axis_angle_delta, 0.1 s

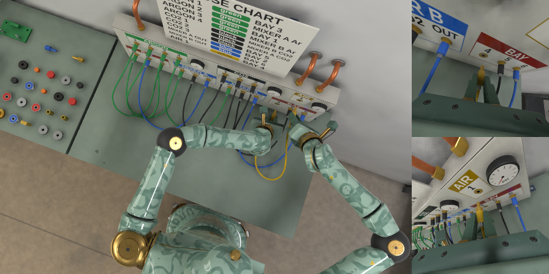R 640 -102 1029, 65 38 -66, 1 -87 -49, 15. L 643 -50 913, 64 -19 -74, 1 -97 25, 15. Base. Camera 313 105 2072, 15 5 -99, 35 -94 0

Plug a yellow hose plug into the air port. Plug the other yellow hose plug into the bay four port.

right position: 0.0 0.0 0.1; rotation: -0.97 -0.23 -0.08 0.1; gripper: 0.0
left position: 0.0 0.0 0.0; gripper: 0.0
base: 0.0 0.0 0.0
